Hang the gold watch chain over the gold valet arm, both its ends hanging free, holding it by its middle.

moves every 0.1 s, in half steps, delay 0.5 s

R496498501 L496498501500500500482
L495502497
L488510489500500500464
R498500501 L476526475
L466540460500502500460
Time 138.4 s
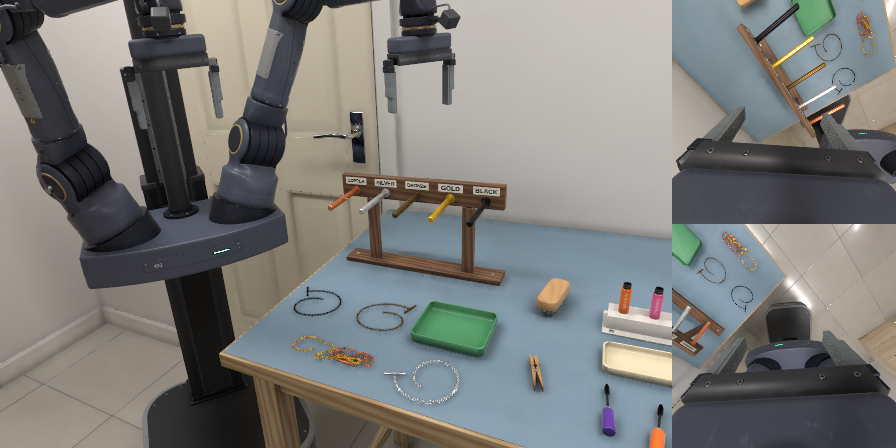C522 R433532452500600500408500461110e359482476 L536541492500600500408500461110e478484545

L457552450500502500460
L451560442499502498460
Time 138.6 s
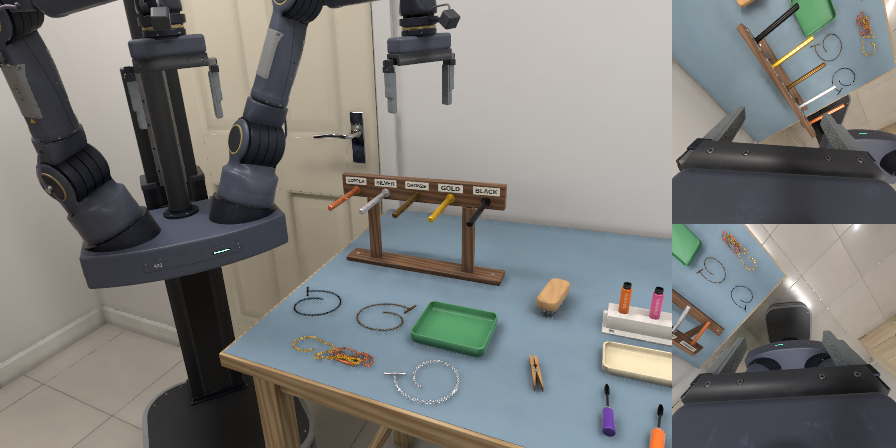C522 R433532452500600500408500461110e359482476 L535541491500600500408500461110e478484545

L448562439499502498460
L448564436500502500460
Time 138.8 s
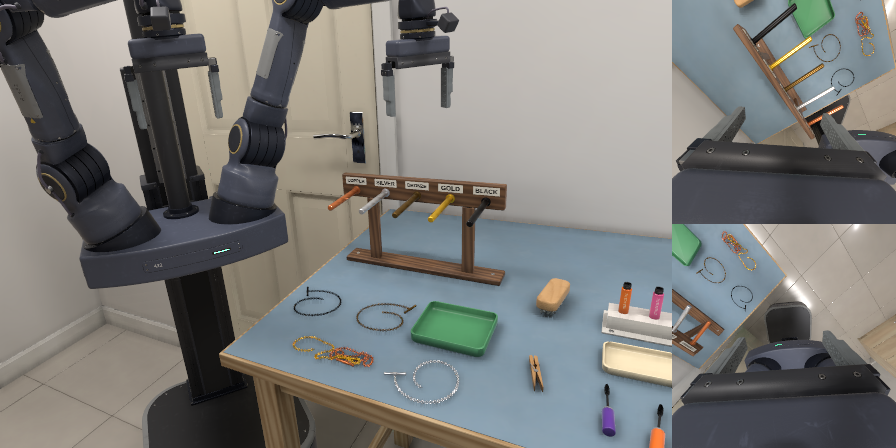C522 R433532452500600500408500461110e359482476 L534543490500600500408500461110e478484544

L450564438500502500468
L448564436
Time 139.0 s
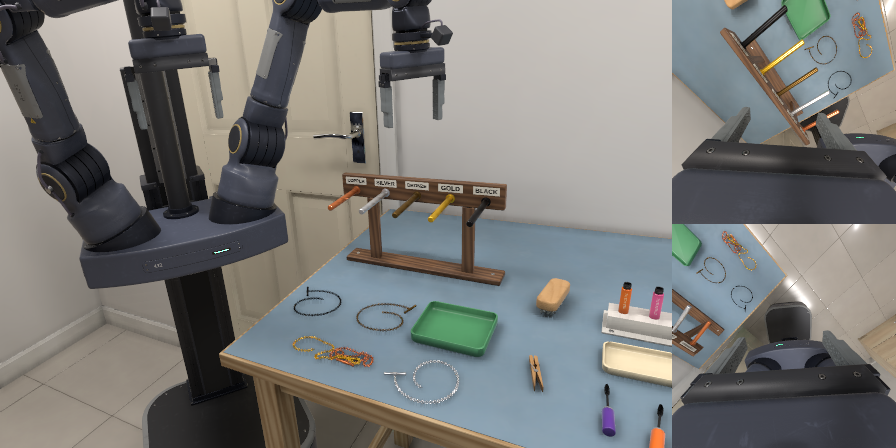C522 R433532452500600500408500461110e359482476 L530549485500600500408500462089e478484543

L448564436497504500500
L448562439
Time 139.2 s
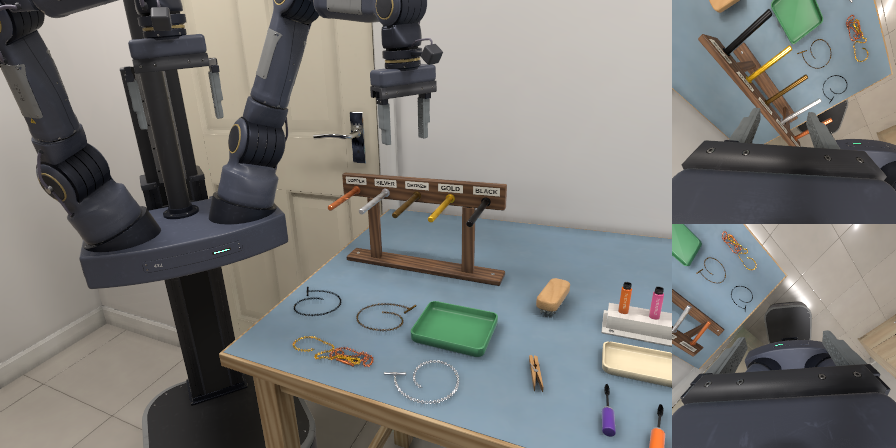C522 R433532452500600500408500461110e359482476 L525556478500600500407500463060e479485541

L447564437500502500500
L450562438500502500500
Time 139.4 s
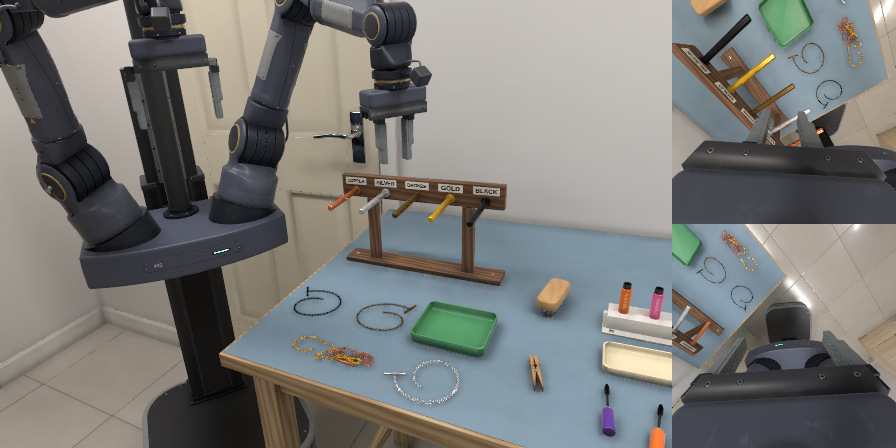C522 R433532452500600500408500461110e359482476 L520563471500600501407500463031e480485537

L450564438
L450564438497502500500
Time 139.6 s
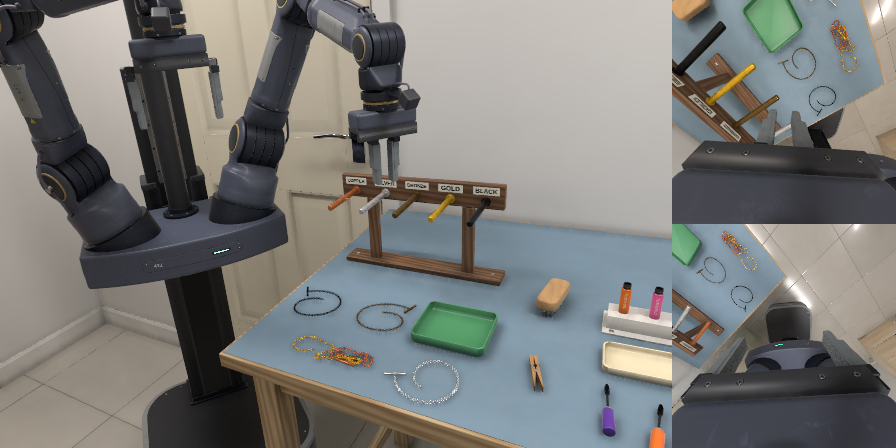C522 R433533452500600500408500461110e359482476 L514570464500600501407500464021e481487532

L450564438
L448564436500502500500
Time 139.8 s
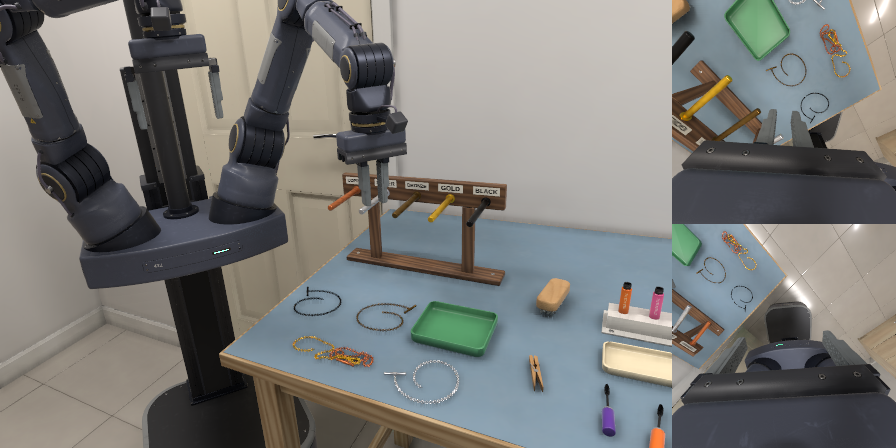C522 R433532452500600500408500461110e359482476 L508578457500600500406500465021e482488526

L451566439500504500500
L458568447
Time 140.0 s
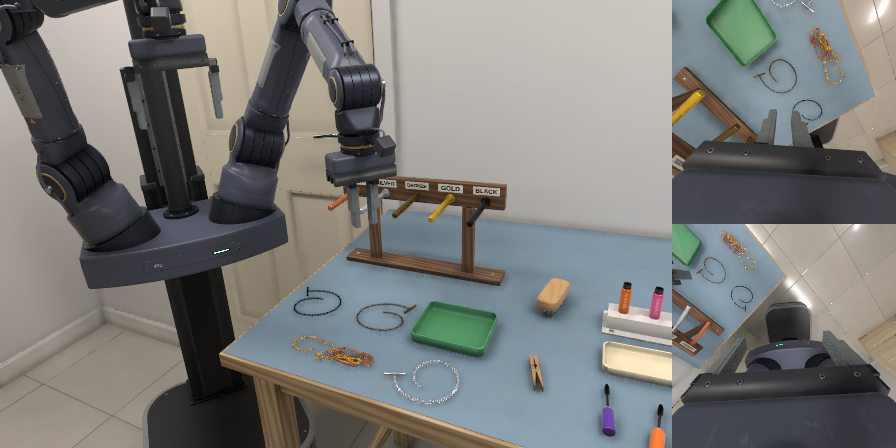C522 R433533452500600500408500461110e359482476 L503585450500600501406500466021e483491519

L466566460
L477566473497502500500
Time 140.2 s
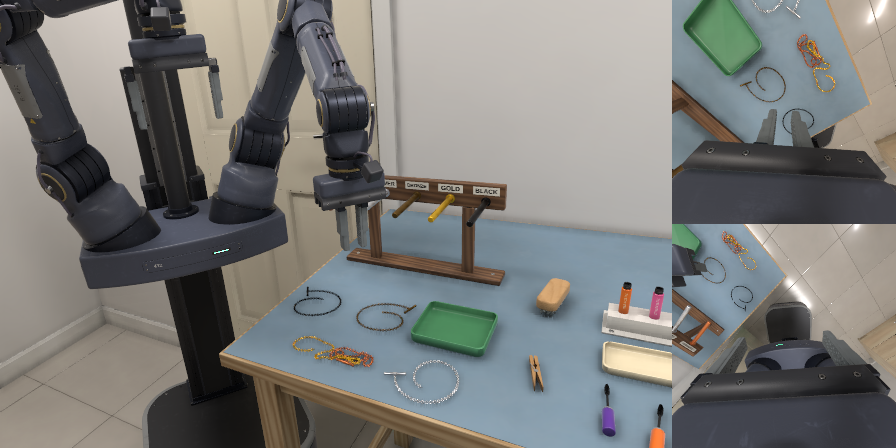C522 R433532452500600500408500461110e359482476 L498592443500600500406500466021e483494512

L488552486
L495536497
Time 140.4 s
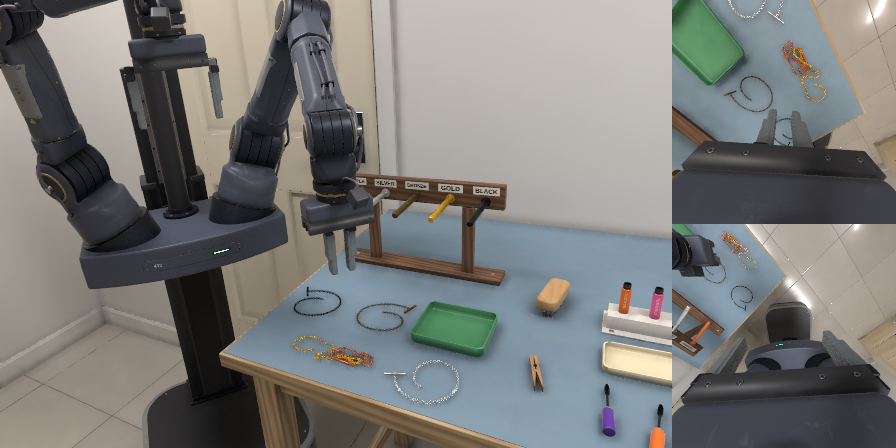C522 R433532452500600500408500461110e359482477 L492600436500600501406500467021e482498503

L498518501
L500506503
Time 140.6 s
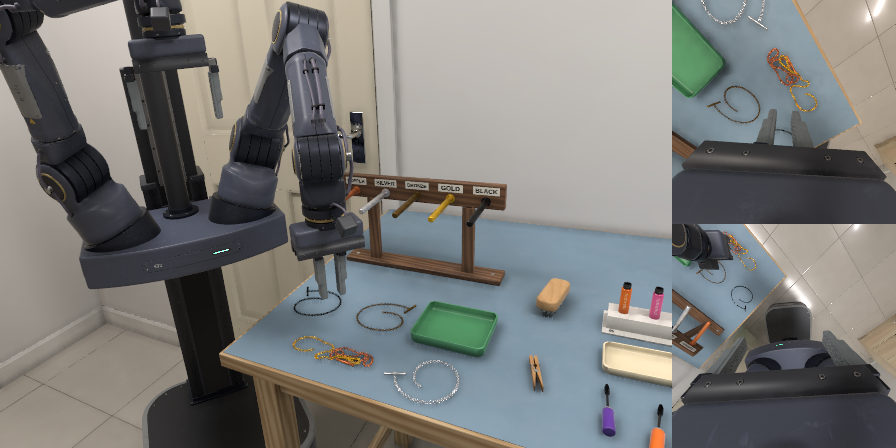C522 R433532452500600500408500461110e359482477 L488607430500600501405500468021e481502496

hold
hold
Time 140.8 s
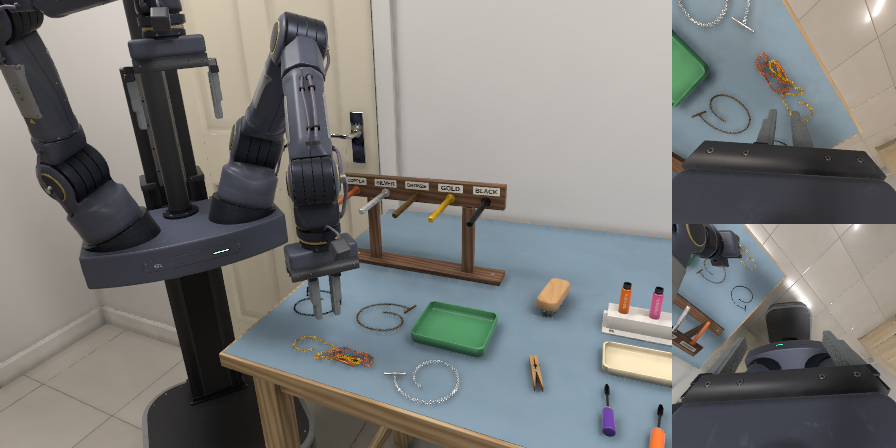C522 R433532452500600500408500461110e359482477 L485615428500600500405500469021e480507490

hold
hold
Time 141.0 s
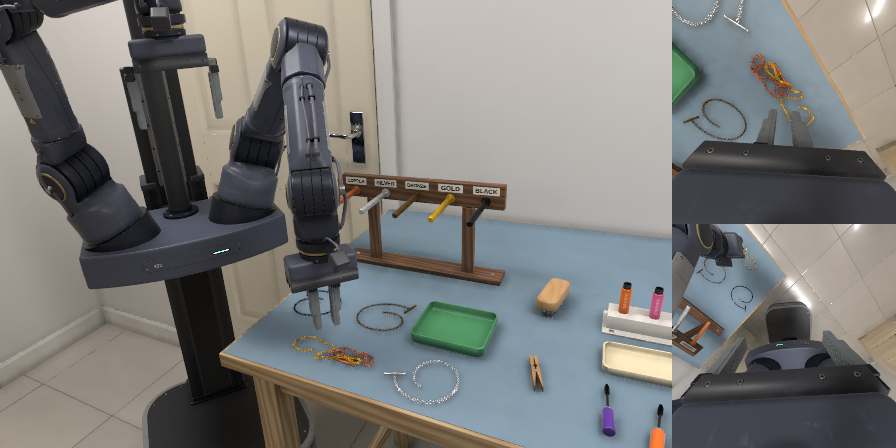C522 R433532452500600500408500461110e359482477 L485618427500600500405500469021e480509488

L498496501
hold
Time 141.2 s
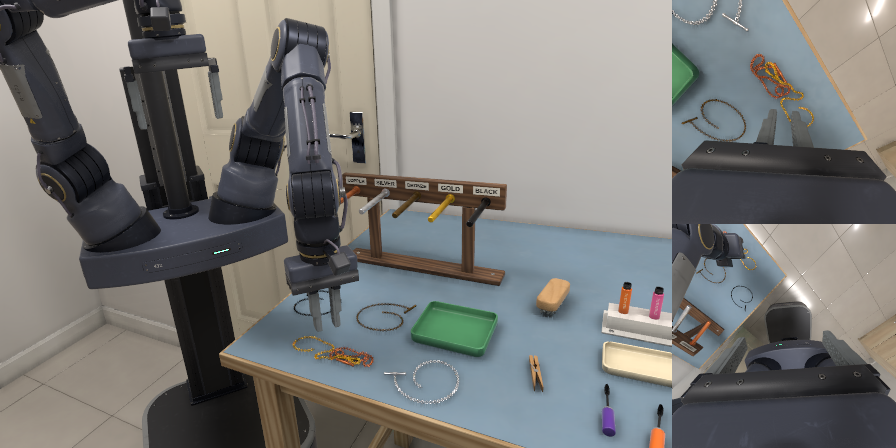C522 R433532452500600500408500461110e359482477 L485618428500600500405500469021e481509488

hold
L498500501
L500508503
L500518503
L500532503
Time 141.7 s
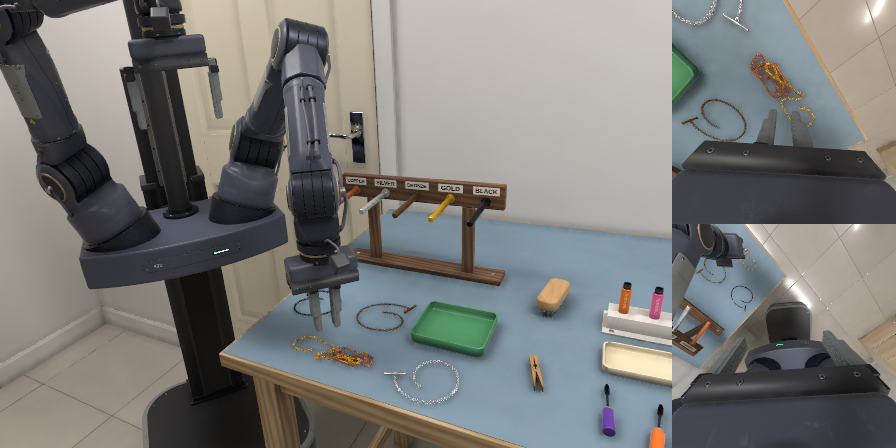C522 R433532452500600500408500461110e359482477 L485618428500600500405500469021e481509488

L500542503
L500536503
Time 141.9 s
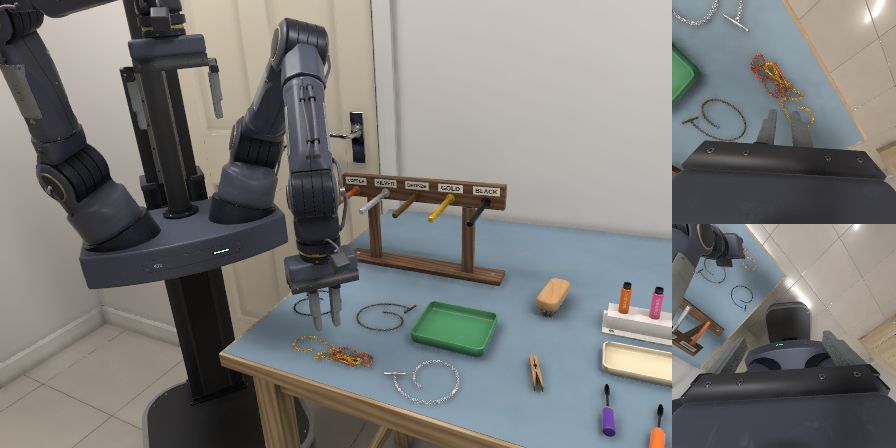C522 R433532452500600500408500461110e359482477 L485618428500600500405500469021e481509488

L498522501
L498510501
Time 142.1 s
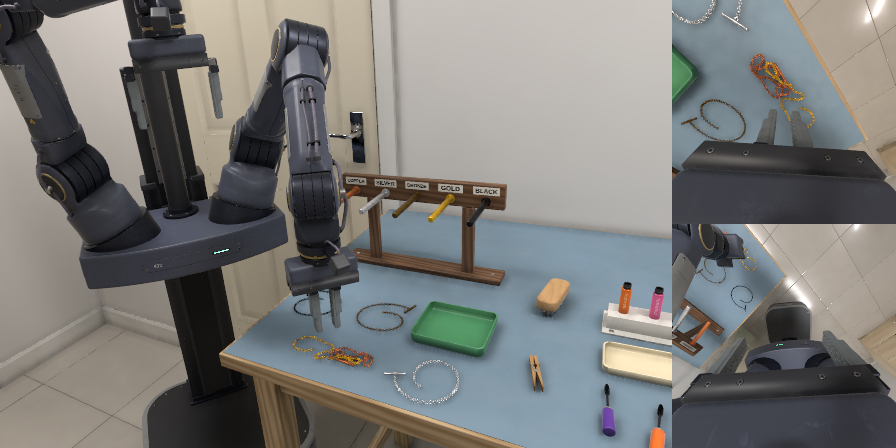C522 R433532452500600500408500461110e359482477 L485619428500600500405500469021e481509488

L498504501
hold
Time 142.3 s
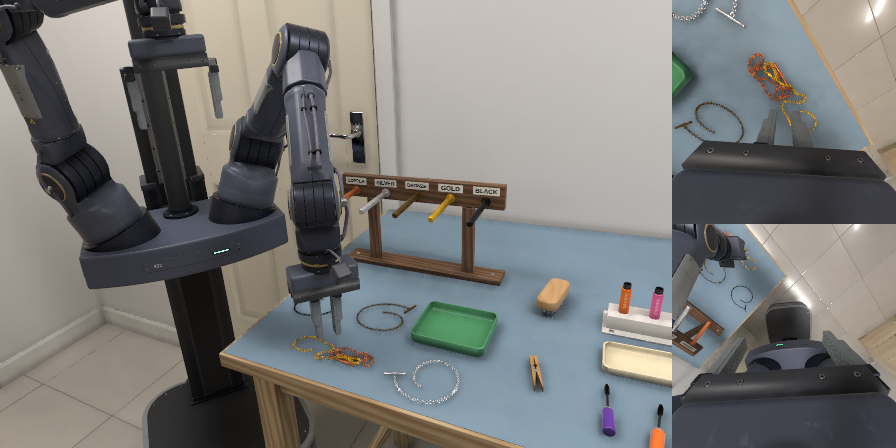C522 R433532452500600500408500461110e359482477 L485624428500600500405500469021e481511486

hold
L498498501500502500480
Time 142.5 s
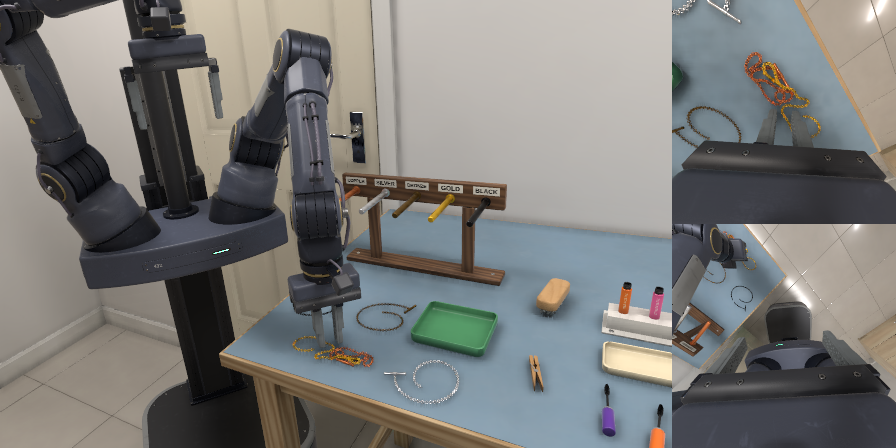C522 R433533452500600500408500461110e359482477 L486627428500600500405500469021e481514485

hold
hold
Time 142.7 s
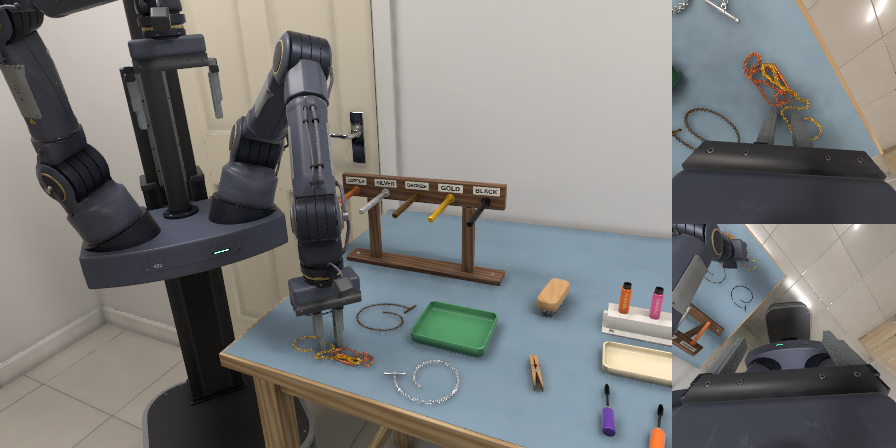C522 R433532452500600500408500461110e359482477 L486628428500600500405500469021e482514484

hold
hold
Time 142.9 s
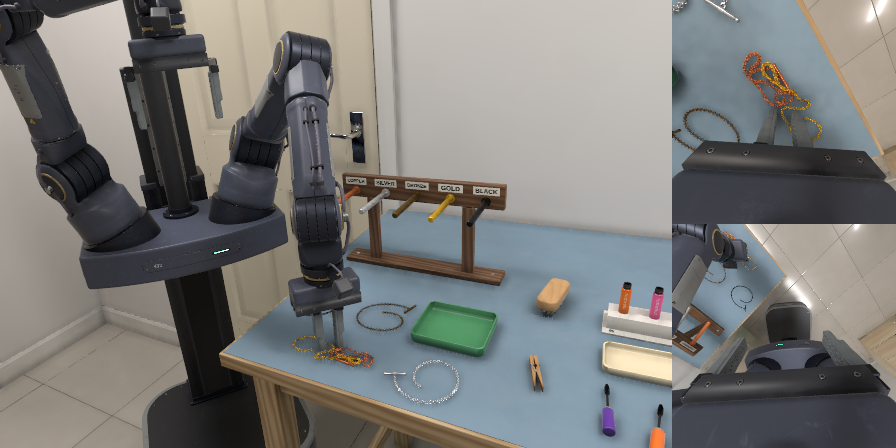C522 R433532452500600500408500461110e359482477 L486629428500600500405500469021e482515484

hold
hold
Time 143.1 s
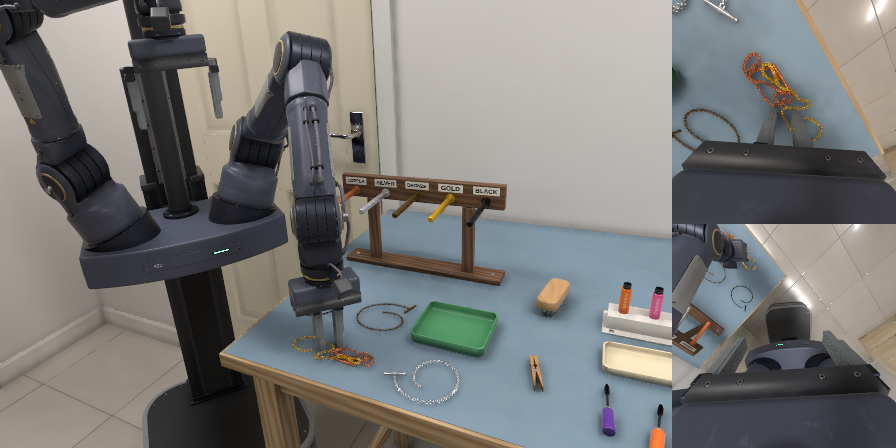C522 R433532452500600500408500461110e359482477 L486629428500600500405500470021e482515484

hold
hold
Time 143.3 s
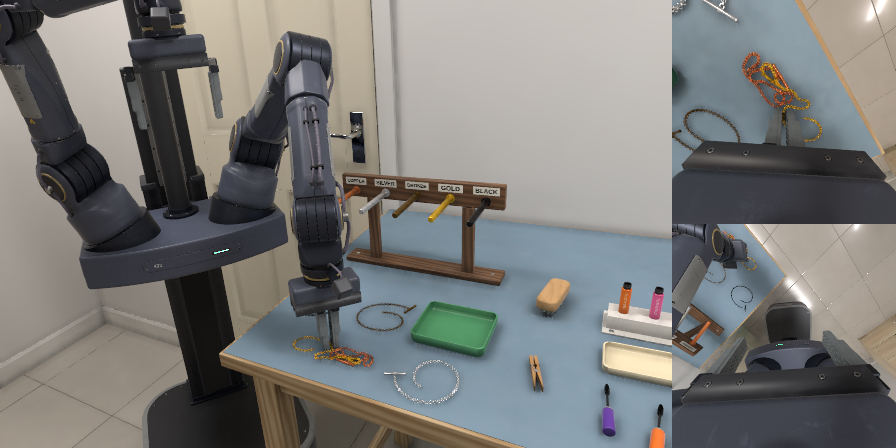C522 R433532452500600500408500461110e359482477 L486629428500600500405500470003e482515484

L498492501
L500484500
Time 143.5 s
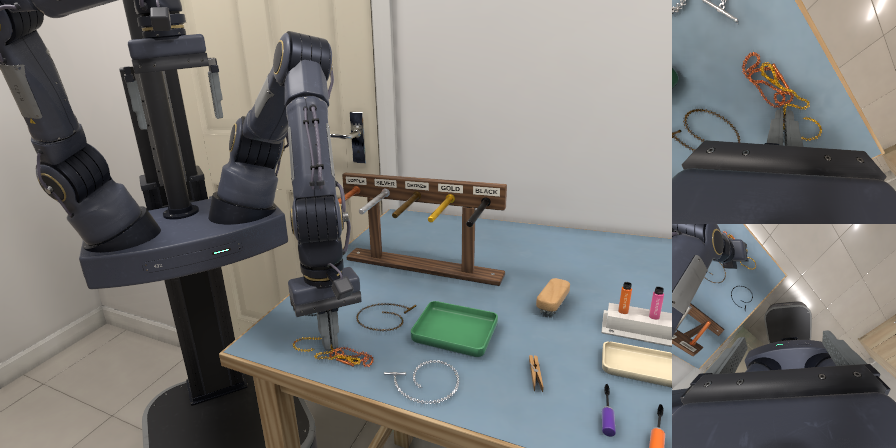C522 R433532452500600500408500461110e359482477 L486629428500600500405500470002e482515484

L502470496500498500500
L506456492500496500500
L511440488500492500500
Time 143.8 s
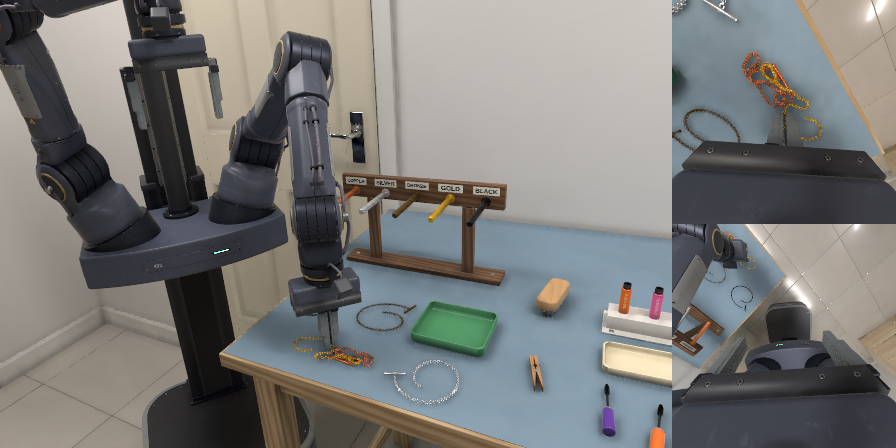C522 R433532452500600500408500461110e359482477 L486629428500600500405500470002e482515484

L514428486500488500500
L516414481500484500500
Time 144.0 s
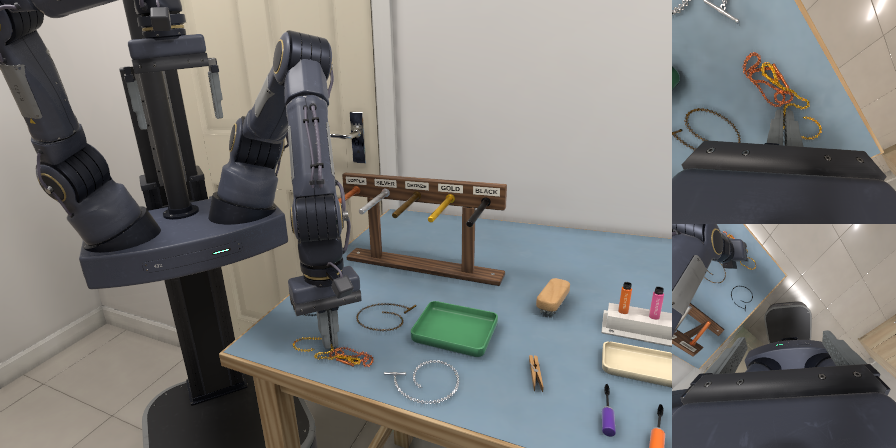C522 R433533452500600500408500461110e359482477 L486628428500600500405500470002e482514484

L517406483502480499500
L517402486502478499500
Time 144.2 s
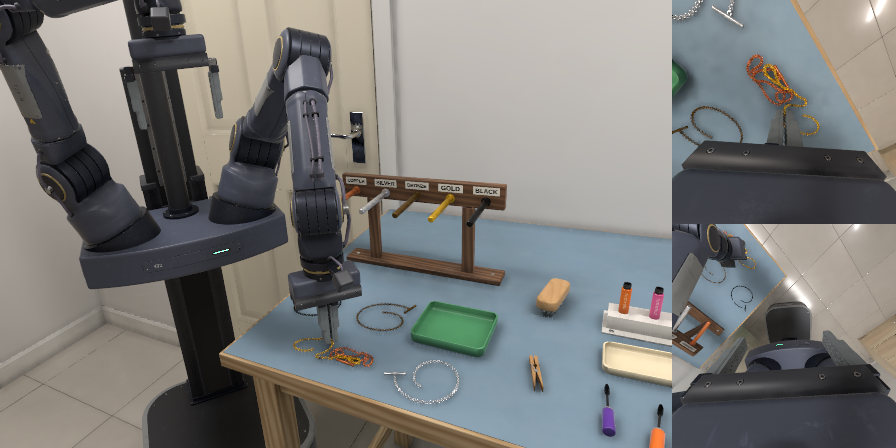C522 R433533452500600500408500461110e359482477 L486624427500600500405500469002e481513485

L517402489500478500500
L523412502500478500500
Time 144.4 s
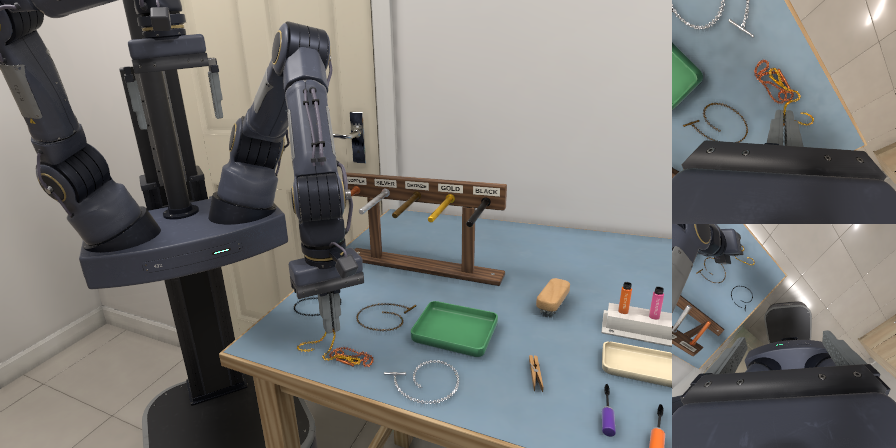C522 R433533452500600500408500461110e359482477 L488617426500600500406500465002e481511487

L529426515500478500500
L537438529500478500500
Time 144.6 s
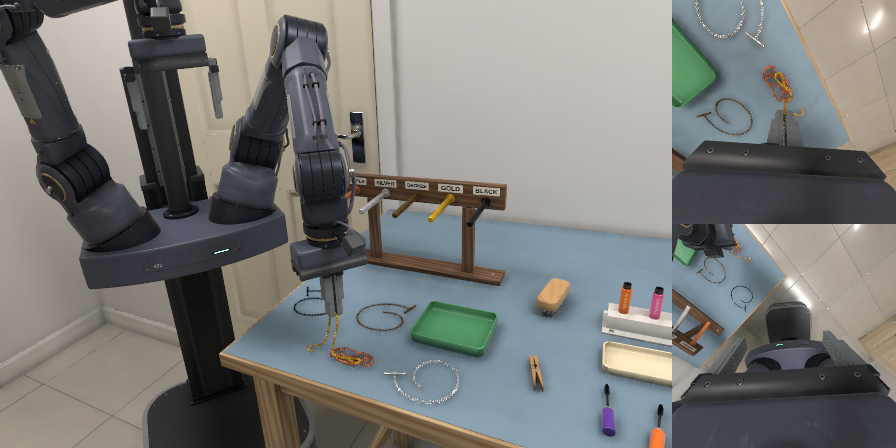C522 R433532452500600500408500461110e359482477 L490607423500600500409500459002e480508489

L546452539500478500500
L560470552500478500500
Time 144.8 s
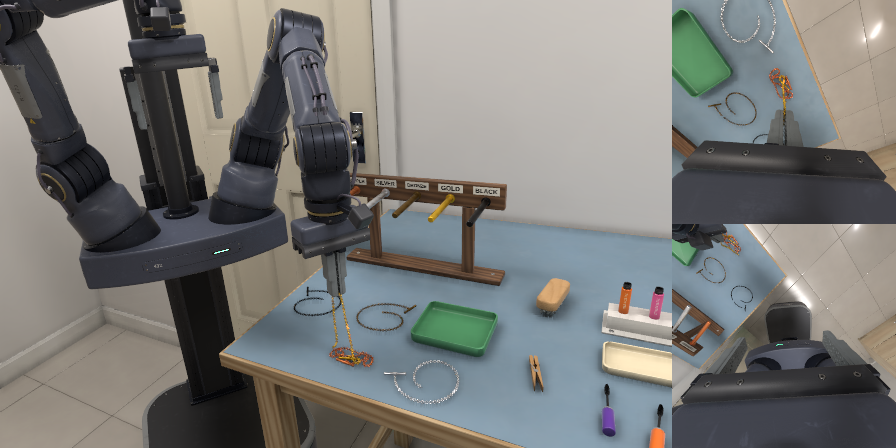C522 R433533452500600500408500461110e359482477 L491597422500600500413500451002e479505491

L569484560500478500500
L573492564500478500500
